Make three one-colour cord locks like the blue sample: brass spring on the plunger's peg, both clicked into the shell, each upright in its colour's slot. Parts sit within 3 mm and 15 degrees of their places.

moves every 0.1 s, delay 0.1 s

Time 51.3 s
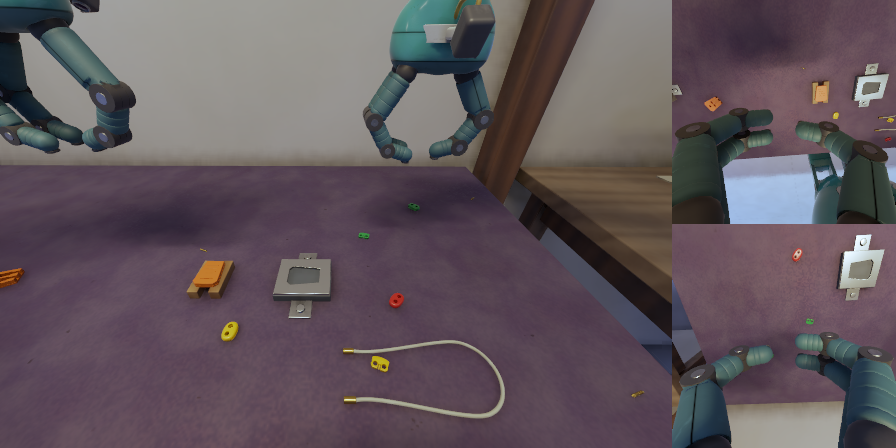C537 R527531322500600500400500502022t500480629i512519630m488519630e591467285 L445522308500600500598500483022t500520629i512481630m488481630e386449266 E500536

R475537519 L499505498
R481528515 L500500500
R487520510
R494510506
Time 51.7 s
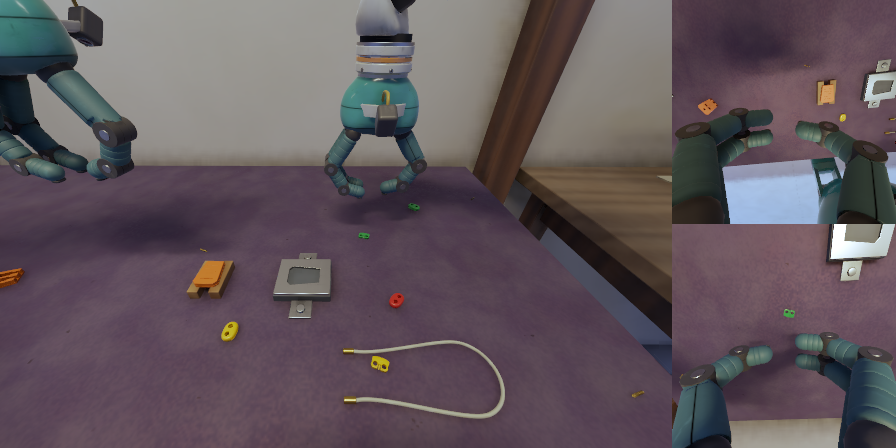C537 R516546330500600500400500502022t500480629i512519630m488519630e576476288 L444526306500600500598500482022t500520629i512481630m488481630e385451265 E500536

R499503502500500500500
R500500500
hold
hold
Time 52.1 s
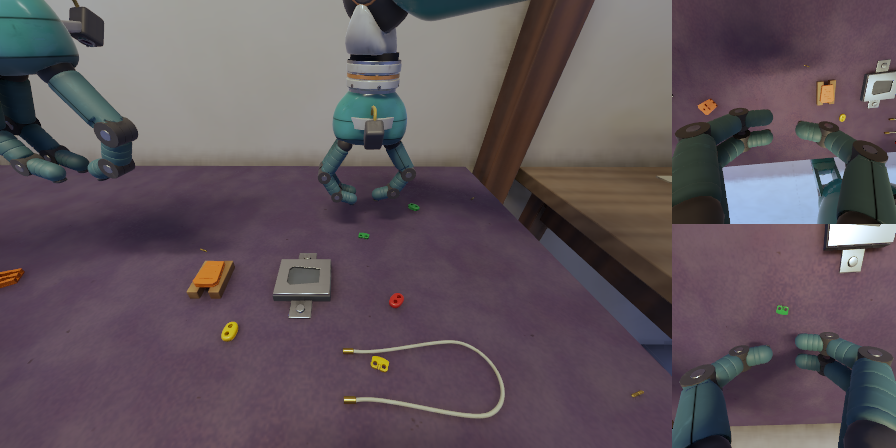C537 R515549332500600500400500502022t500480629i512519630m488519630e574477289 L444526307500600500598500482022t500520629i512481630m488481630e385451265 E500536

B500502500
B500506500
B500511500
B501515500
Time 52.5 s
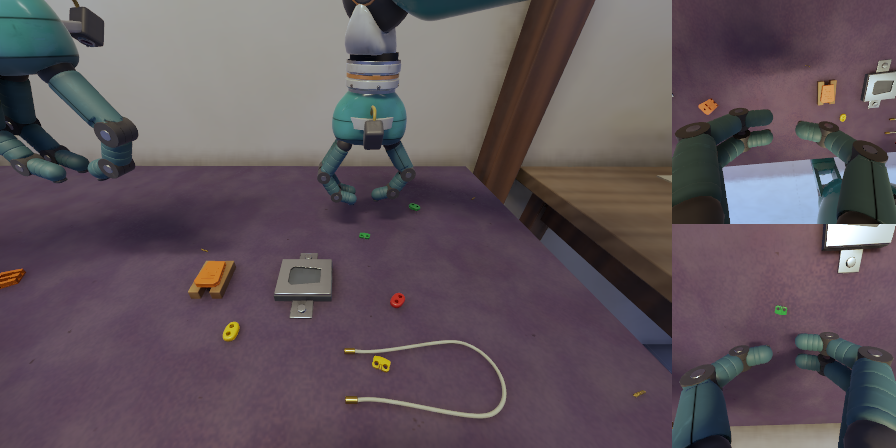C537 R514549332500600500400500502022t500480629i512519630m488519630e573477289 L444526307500600500598500482022t500520629i512481630m488481630e384451266 E500536

B501519500
B501522500
B501526500
B501529500
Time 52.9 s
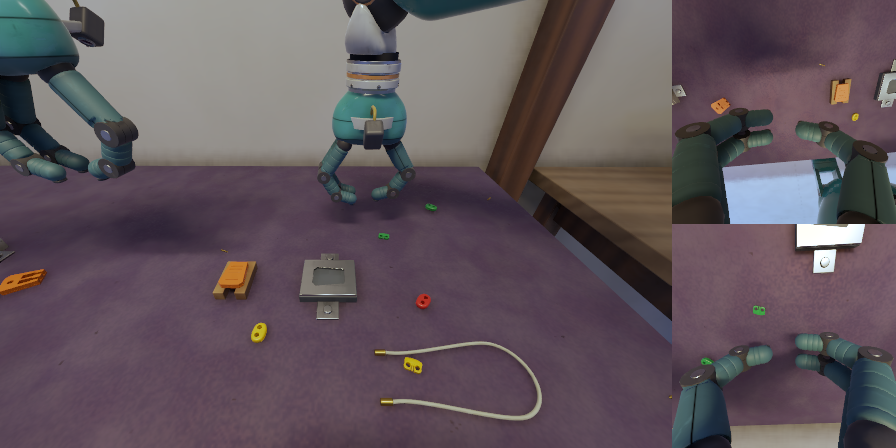C536 R509549334500600500400500500022t500480629i512519630m488519630e569478291 L439527307500600500599500484022t500520629i512481630m488481630e380452264 E500536

B501531500
B501534500
B501536500
B501537500
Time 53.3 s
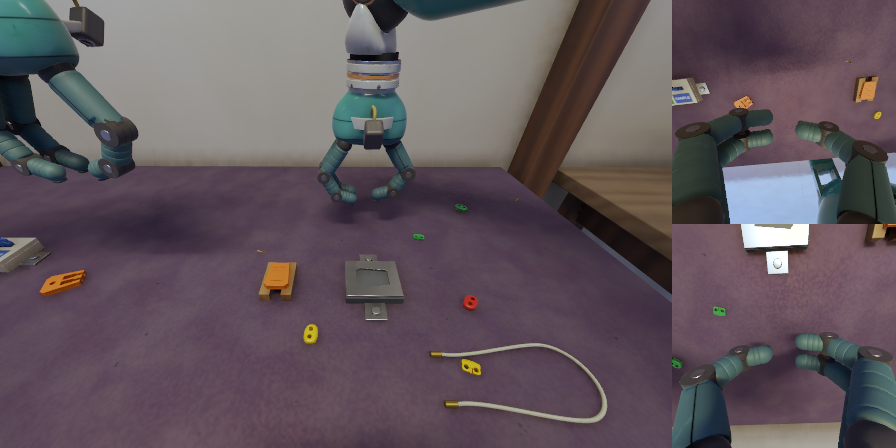C536 R507550336500600500400500500022t500480629i512519630m488519630e567478294 L437527309500600500599500483022t500520629i512481630m488481630e378452267 E500536

B501538500
B501538500
B501538500
B501537500
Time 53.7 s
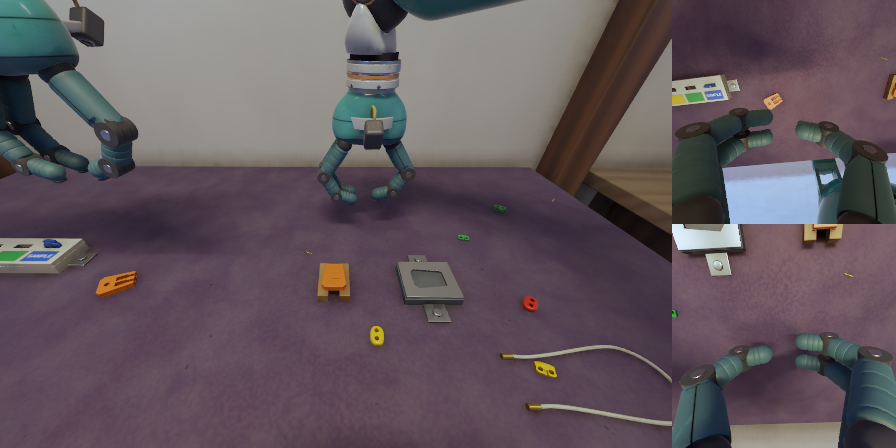C536 R508550335500600500400500499022t500480629i512519630m488519630e568479293 L439528307500600500599500485022t500520629i512481630m488481630e380453264 E500536

B502536500
B502535500
L500500500 B501533500
B501530500
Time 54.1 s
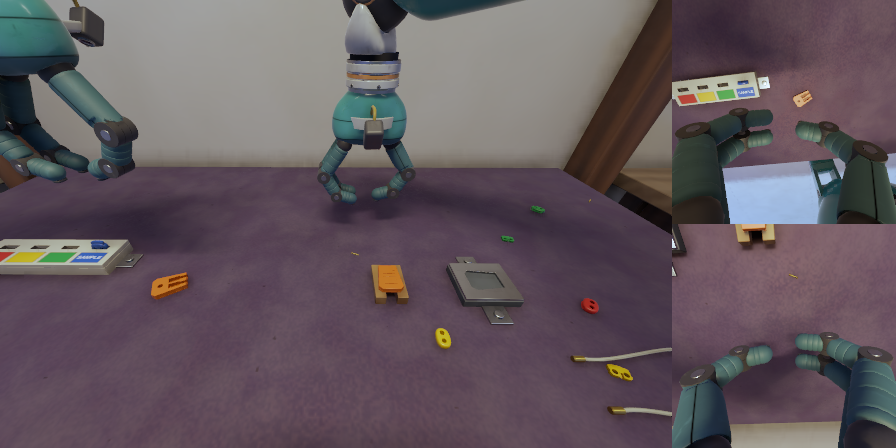C535 R509547332500600500400500501022t500480629i512519630m488519630e569475289 L439524305500600500598499483022t500520629i512481630m488481630e380449264 E500536

B501527500
B501523500
B500520500
B500516500
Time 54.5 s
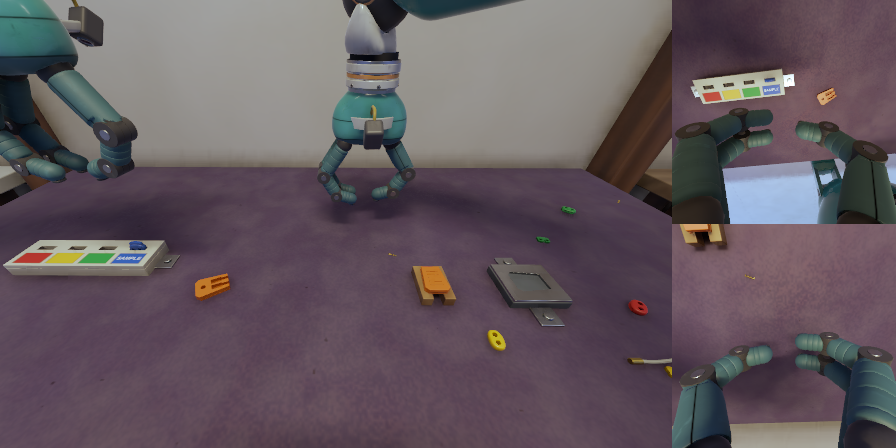C537 R509550332500600500400500501022t500480629i512519630m488519630e568478289 L438528305501600500599499483022t500520629i512481630m488481630e379452263 E500536

B500512500
B500508500
hold
hold
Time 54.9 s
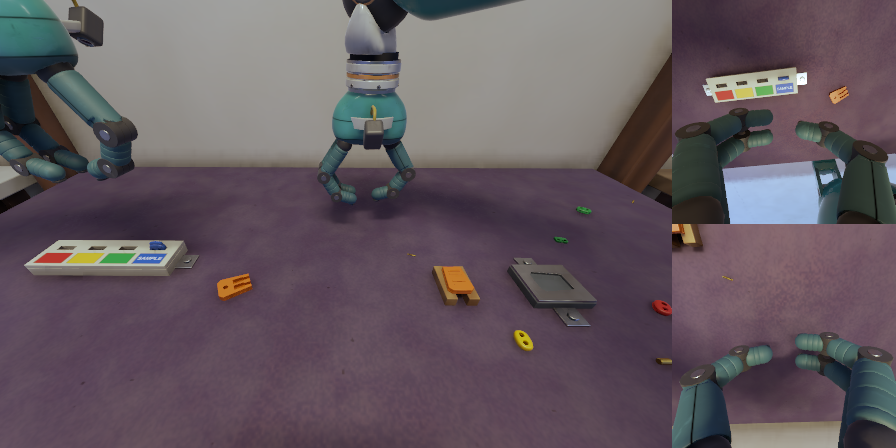C536 R511550332500600500400500501022t500480629i512519630m488519630e571478290 L441527306501600500599499483022t500520629i512481630m488481630e382452264 E500536

hold
R502494500
R506487499500501500500
R517482498500504500500
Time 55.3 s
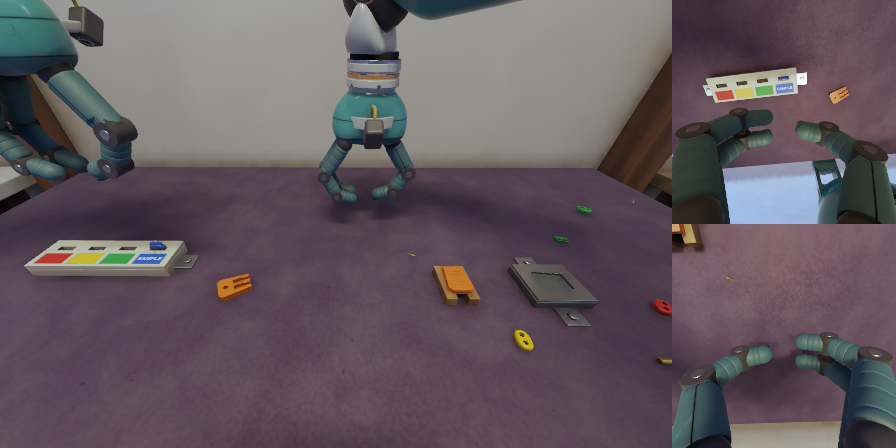C536 R512549332500600500400500501022t500480629i512519630m488519630e571478290 L441527306500600500599500483022t500520629i512481630m488481630e382452264 E500536

R529482497500506500500
R542485496500508500500
R551490494500510500500
R555495494499511500500
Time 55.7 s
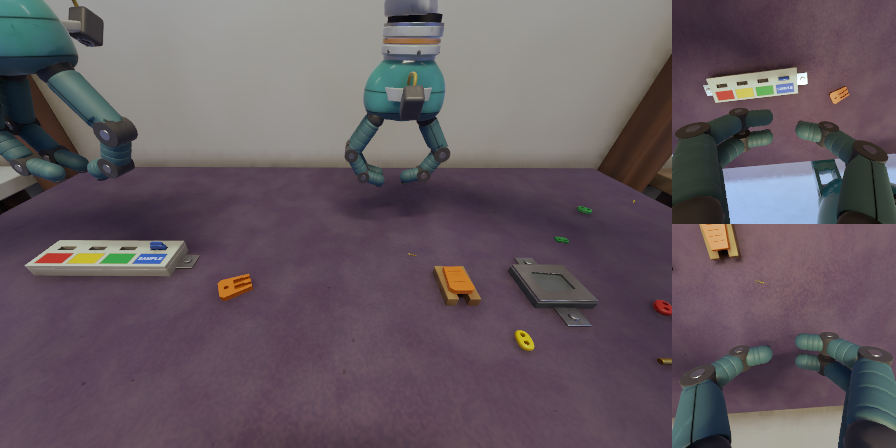C536 R523542331500600500400500509022t500480629i512519630m488519630e583473288 L441527306501600500599499483022t500520629i512481630m488481630e382452264 E500536

R554499494499511500500
R554504494500510500500
R554506494500510500500
R555509494500511500500
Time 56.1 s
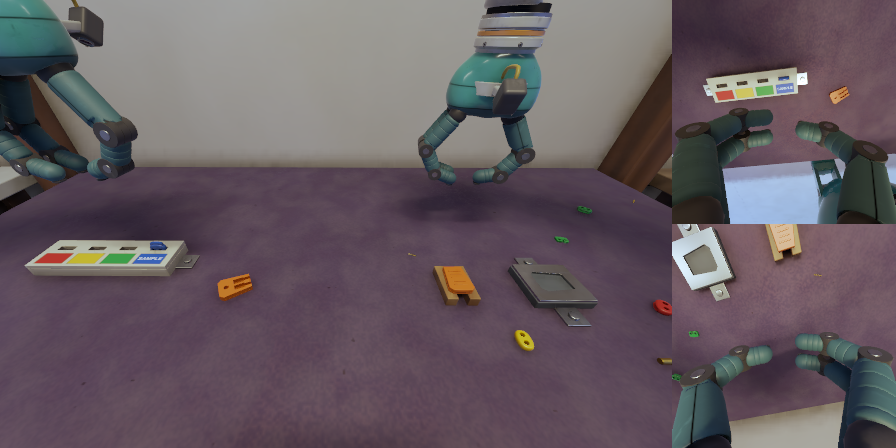C536 R547541328500600500403500525022t500480629i512519630m488519630e602471279 L441527306501600500599499483022t500520629i512481630m488481630e382452264 E500536

R553512494500511500500
R552516494500510500500
R549519494500510500500
R541523495500509499500
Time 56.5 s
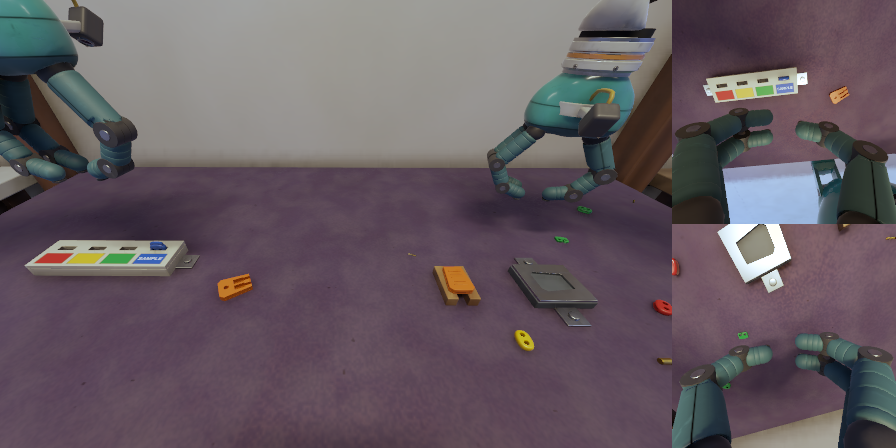C536 R570546325499600500408499540022t500480629i512519630m488519630e616471269 L441527306501600500599499483022t500520629i512481630m488481630e382452264 E500536

R531524497500506499500
R518521498499503500500
R508515500500501500500
R502509500e499500501
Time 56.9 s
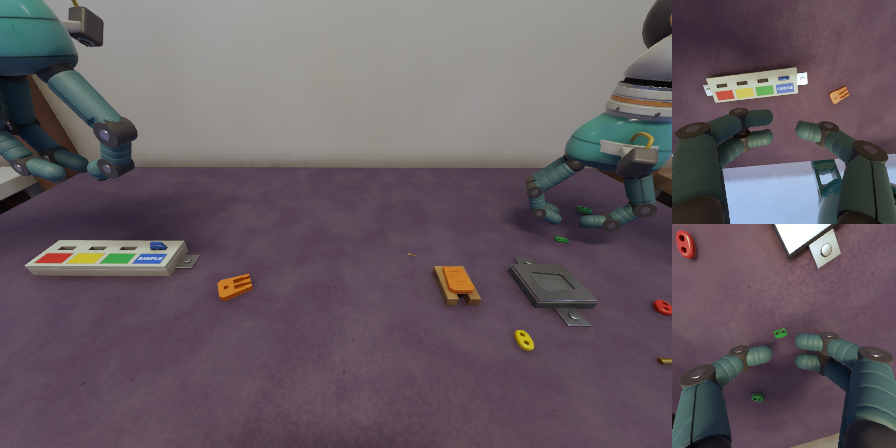C536 R584556324500600500412500548022t500480629i512519630m488519630e621474263 L441527306500600500599499483022t500520629i512481630m488481630e382452264 E500536

hold
hold
hold
hold
R499500499
